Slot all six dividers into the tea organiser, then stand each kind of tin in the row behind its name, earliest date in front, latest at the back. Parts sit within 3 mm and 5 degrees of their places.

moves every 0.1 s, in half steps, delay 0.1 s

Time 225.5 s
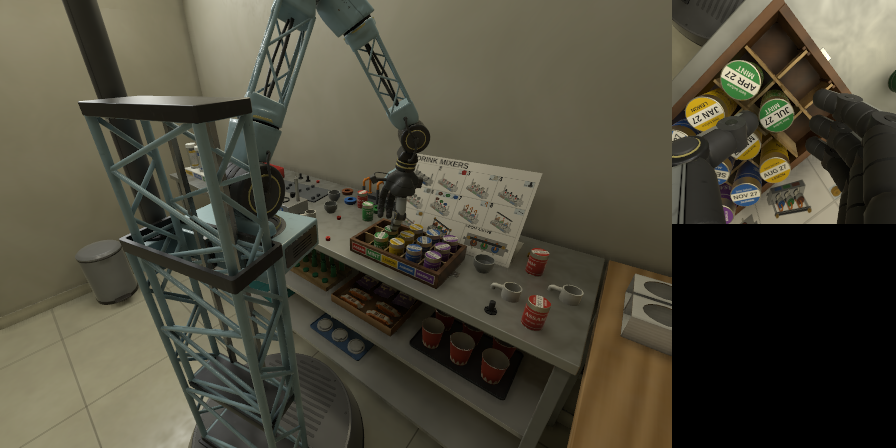C528 R543612480485599508496491600056t500459676i530539678m500539678r470538678e482450462

R472486603498500490500
R474496604500500491500
R471498604500500491500
R472500604500502491500
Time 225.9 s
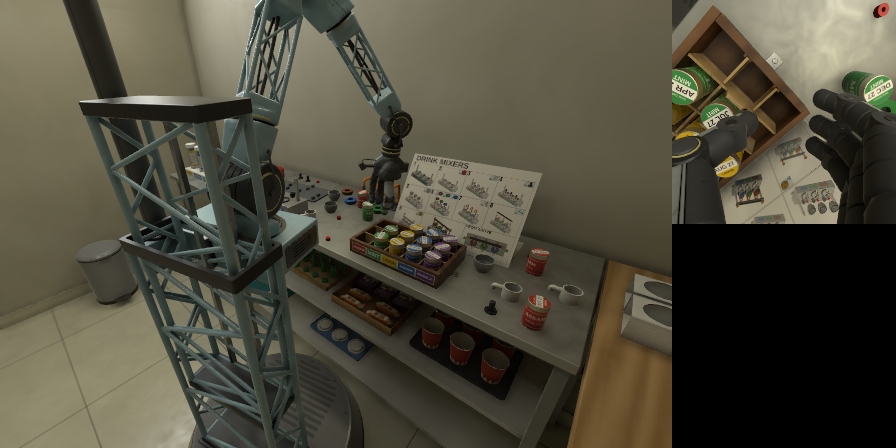C528 R537609501492599507495493600056t500459676i530539678m500539678r470538678e474451468

R471500604500500491500e466514545
R473504596499500493500e467516546
R476506587501500494500e472516542
R483512565503500495500
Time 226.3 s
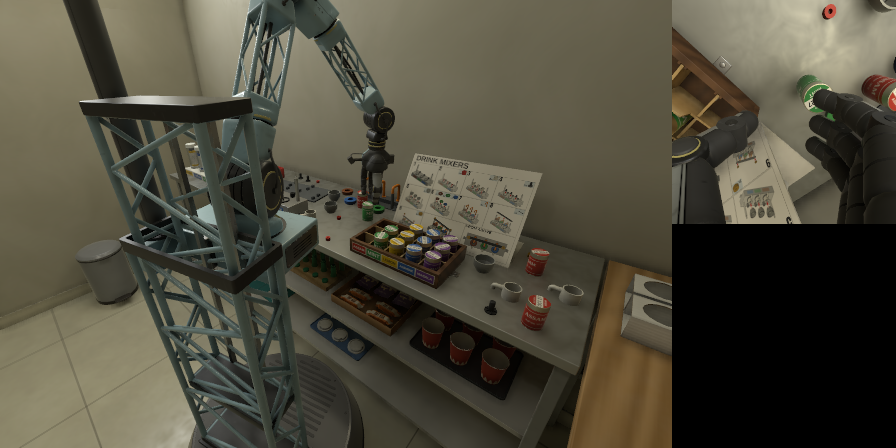C528 R531609523498600506495494600056t500459676i530539678m500539678r470538678e467454478

R488514546
R494510524
hold
R500498500500500500500
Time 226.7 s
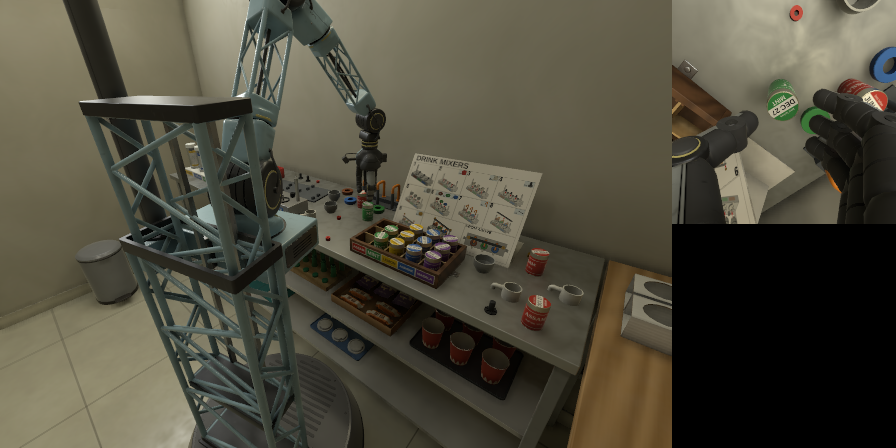C528 R529611532500600506495494600056t500459676i530539678m500539678r470538678e466456482

hold
R500500500
R501504498
R501522498
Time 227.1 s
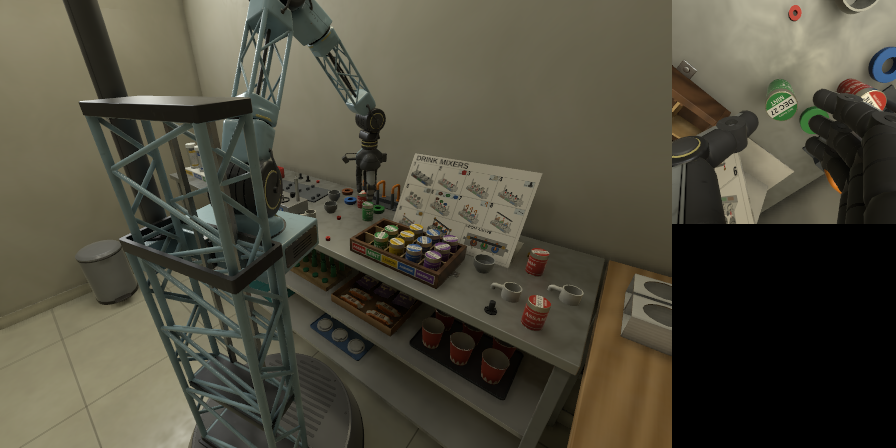C528 R529611532500600506495494600056t500459676i530539678m500539678r470538678e466456482

R501542498
R501548498
R501542498
R500534500
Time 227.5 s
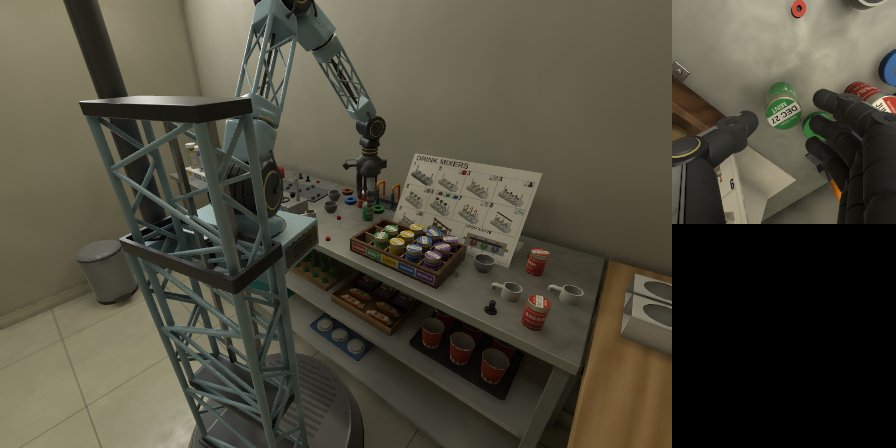C528 R530619531500600506495494600056t500459676i530539678m500539678r470538678e470460487

R500528500
R500516500
hold
hold
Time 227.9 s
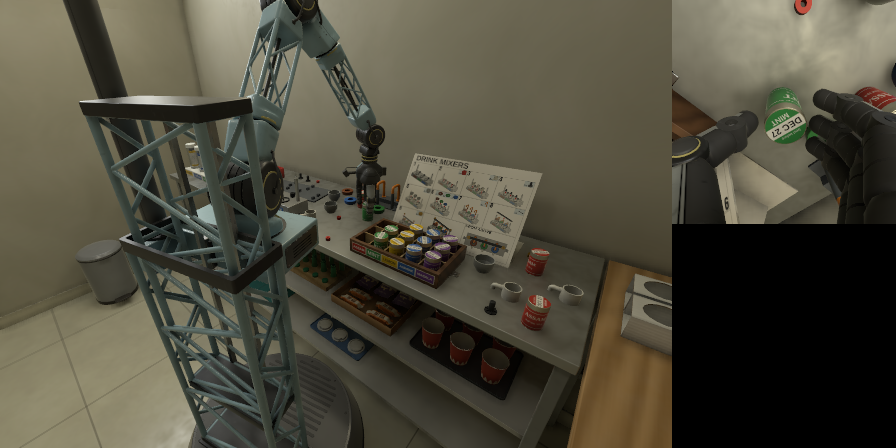C528 R530624531500600506495494600056t500459676i530539678m500539678r470538678e472462489

hold
Rt500501500i500498500m500498500r500498500
Rt500505500i500495500m500494500r500494500
Rt500508500i500491500m500491500r500491500
Rt500511500i500489500m500489500r500489500
Rt500510500i500495500m500494500r500494500
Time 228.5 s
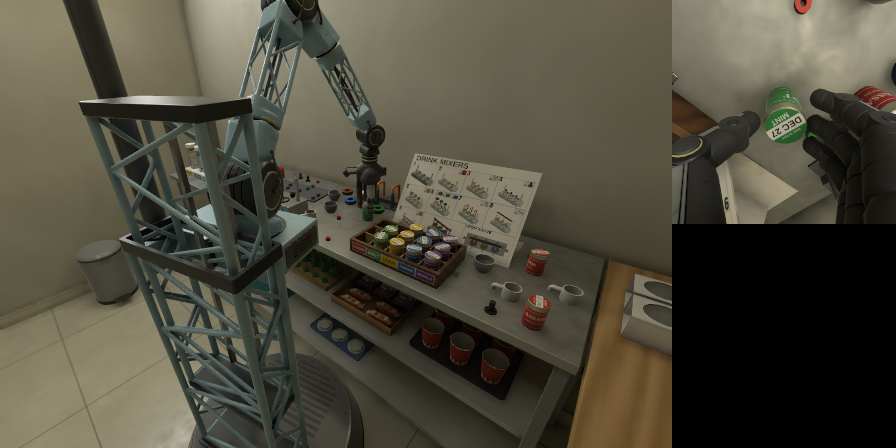C528 R530624531500600506495494600044t500464676i530532678m500532678r470531678e472462489

Rt500499500i500495500m500500499r500495500
Rt500501500i500499500m500496499r500499500
Rt500504498i500498499m500493498r500498499
R500496500t500508498i500498499r500498499
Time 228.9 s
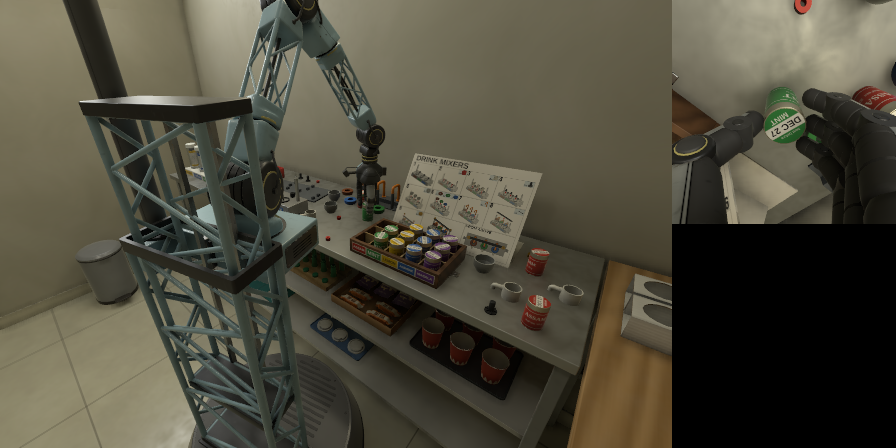C528 R530624531500600506495494600043t500466676i530527678m500532679r470526678e472462489

R500476500
R501450498m500493499
R501426494r500499500e466466460
R505412487i500499500m500491498e463462450
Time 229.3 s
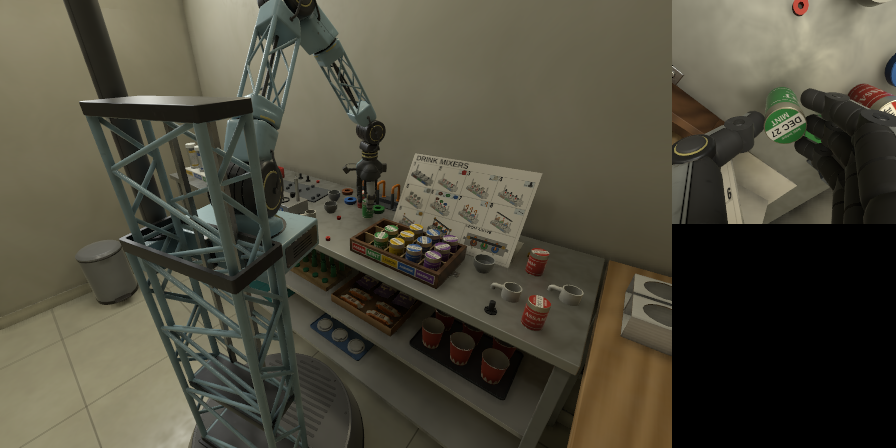C528 R530617531500600507495493600041t500468676i530526677m500533679r470524677e468457484

R515414470r500499500
R526424448
R538446430
R544468417
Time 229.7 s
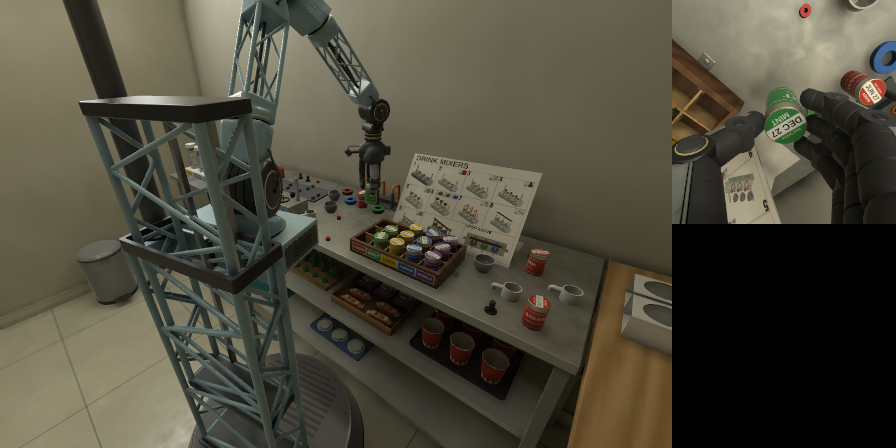C528 R534600523500600507495493600041t500468676i530525677m500533679r470523677e465450470

R545486411
R546496409
R548500410
R547504412e522498482
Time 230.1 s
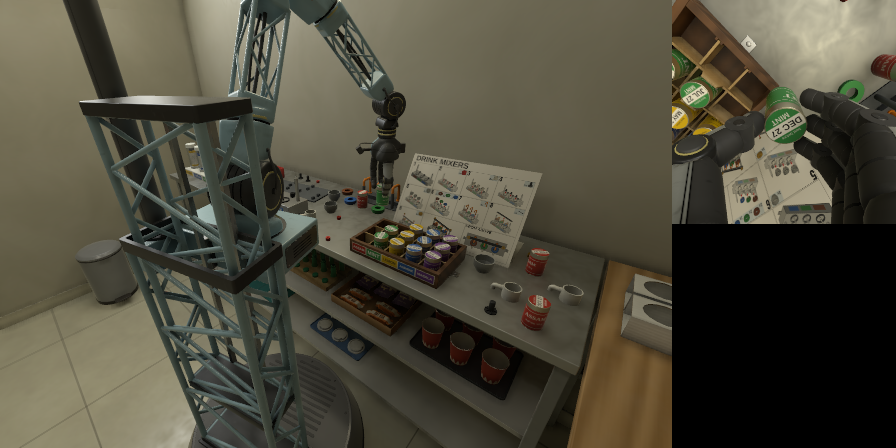C528 R544597504500600507495493600041t500468676i530525677m500532679r470523677e470447462

R542510418e522500489
R535514431e524502492
R526520448e525506499
R517526466e523508507
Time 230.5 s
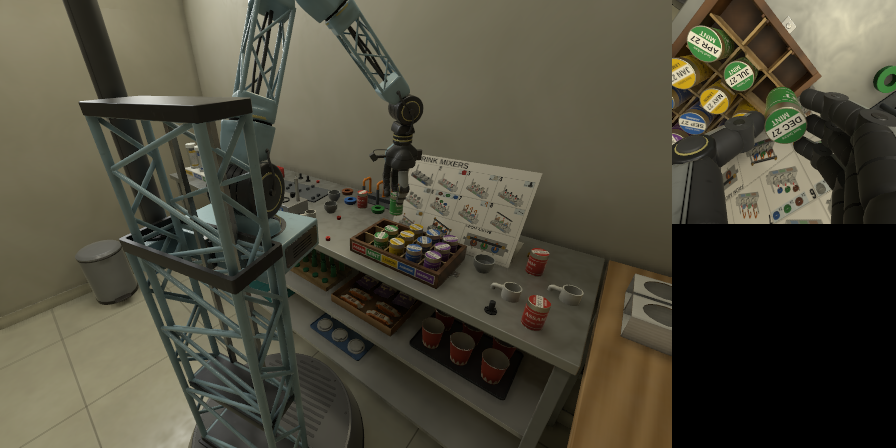C528 R552599487499600507495493600041t500468676i530525677m500532679r470523677e475448460

R508518484e514506507
Re503502504
hold
hold
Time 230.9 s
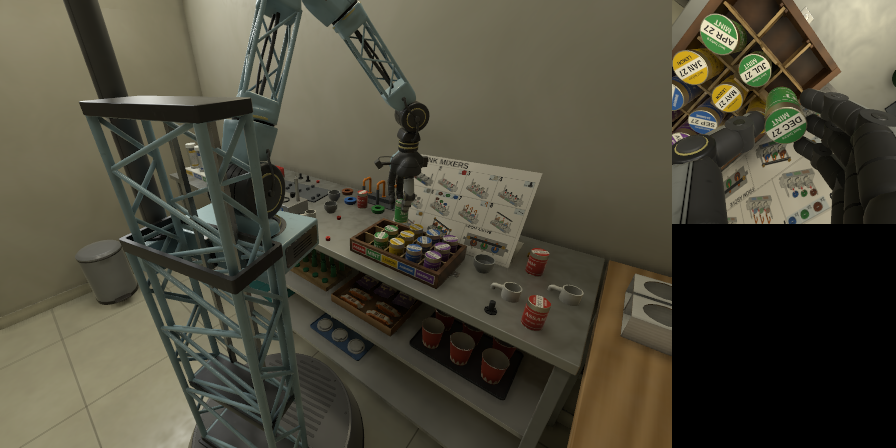C528 R554602484499600507495493600041t500468676i530525677m500532679r470523677e477448461

R502528501503500499500
R504554502
R504566502502500501500
R499560502
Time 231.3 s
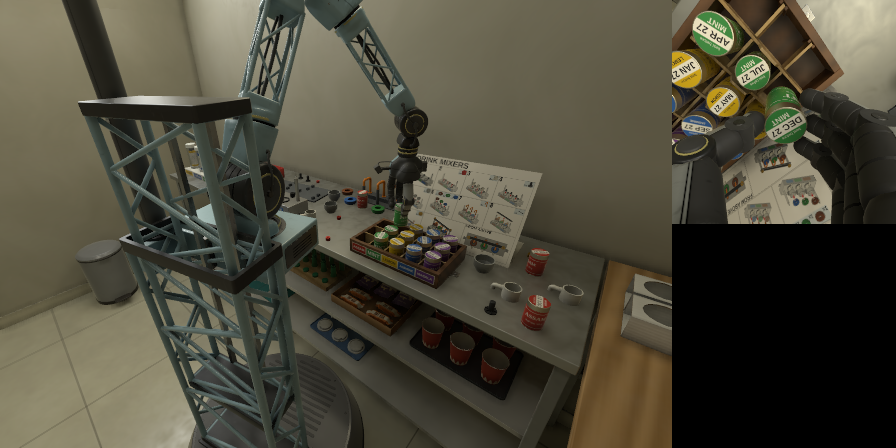C528 R554610485500600508495492600041t500468676i530525677m500532679r470523677e483452465

R498550499503500499500
R500540500
R500530500
R498522499
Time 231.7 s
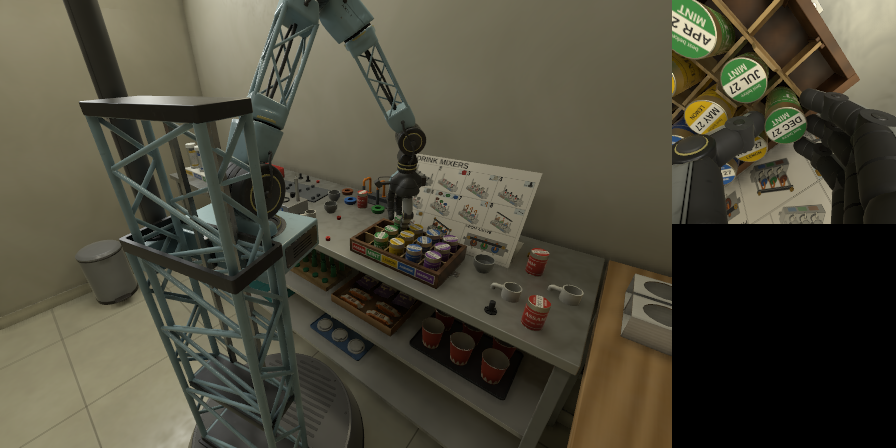C528 R554620485500600509495491600041t500468676i530525677m500532679r470523677e490456468

R500510500
hold
hold
hold
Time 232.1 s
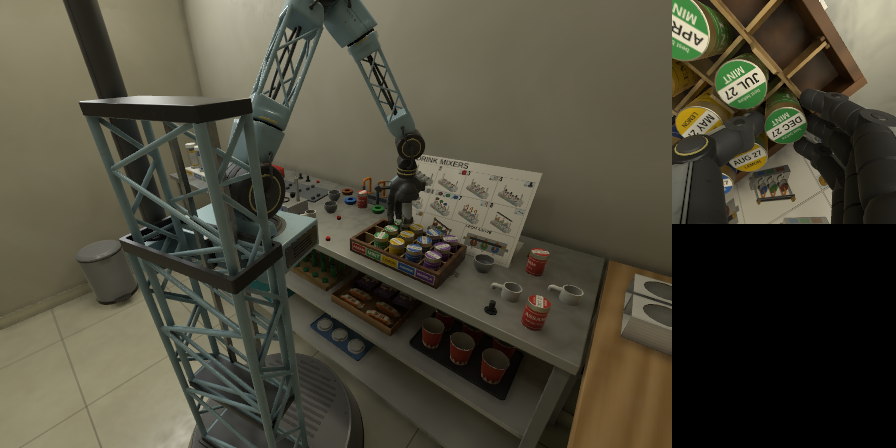C528 R554622485500600509495491599043t500467676i530525677m500533679r470523677e491456468

Rt500503499m500495499
Rt500499500m500499500
Ri500501500m500501500r500501500
hold
Rt500499500i500502500m500501500r500502500
Ri500502500m500501500r500502500
Rt500494500i500506500m500505500r500506500
Rt500492500i500511500m500507499r500512500
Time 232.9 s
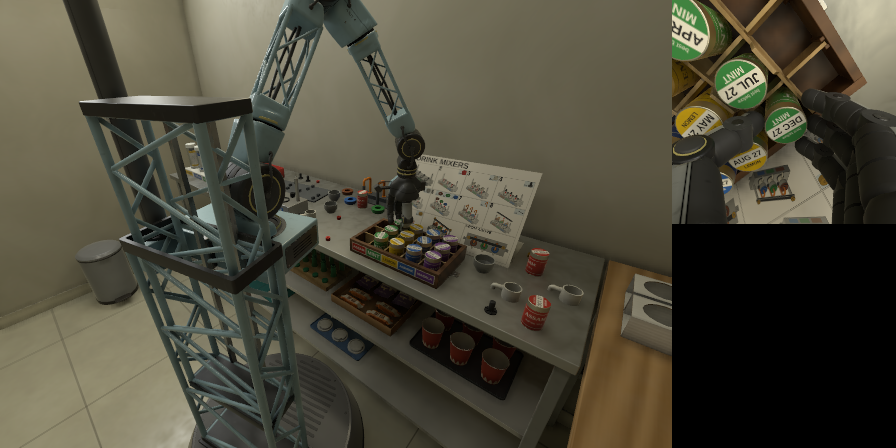C528 R554622485500600509495491599047t500465676i530528677m500536679r470526677e491456468

Rm500505499r500512500
Rt500497500i500507500m500501499
Ri500503501m500499500
Ri500502501
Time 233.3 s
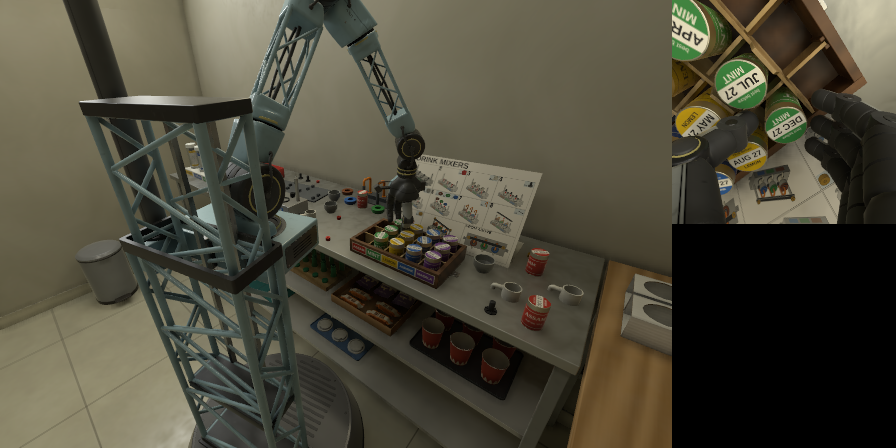C528 R554622485500600509495491599056t500459676i530538678m500539678r470538678e491456468

Rm500499500
R499500502
Rr500500501
R501500503
R501484503e485494503
R500454500
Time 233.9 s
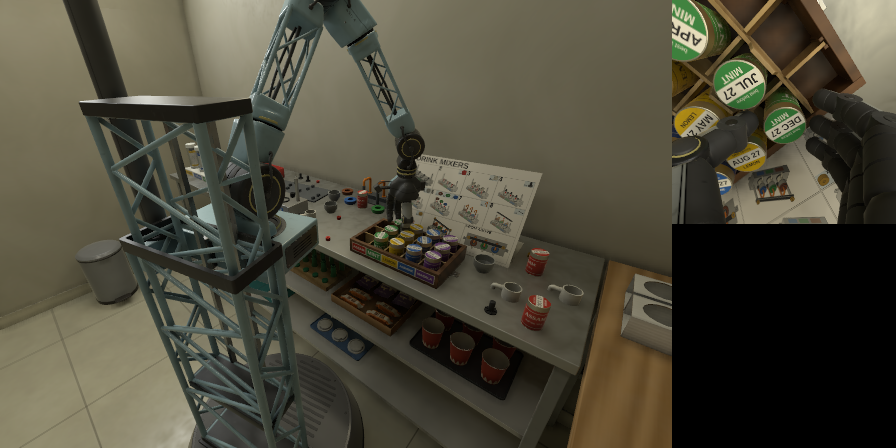C528 R554622485500600509495491599056t500459676i530539678m500539678r470538678e490456469

R501424489500502500500
R507408472
R518420451499508502500
R527450424499518502500
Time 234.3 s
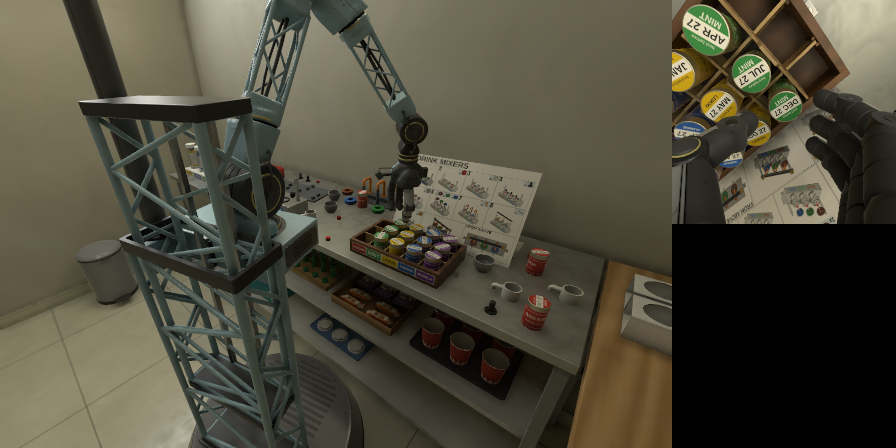C528 R555606482500600509496491600056t500459676i530539678m500539678r470538678e480448459

R536478406499524502500
R541492397497526501500e518500482
R543498398498526499500e527506491
R546502400498526499500
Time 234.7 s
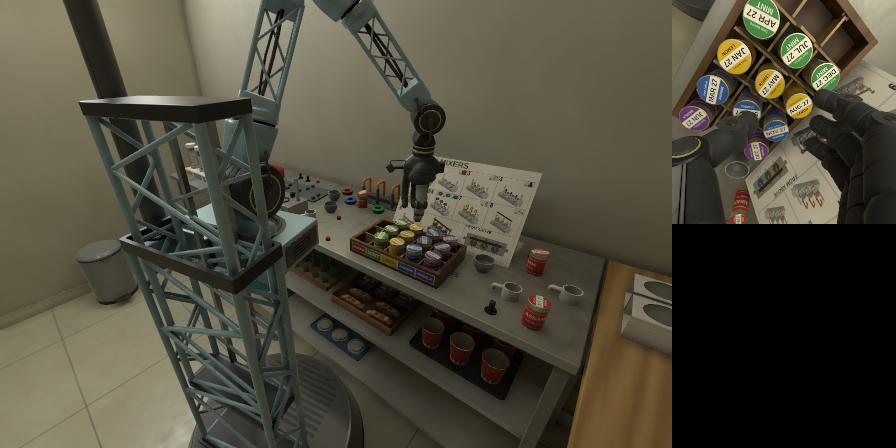C528 R563601462501600509514491599056t500459676i530539678m500539678r470538678e483448454

R557502406498526499500
R570500416497526501500
R580500431497526501500
R592500443498528499500e569538519
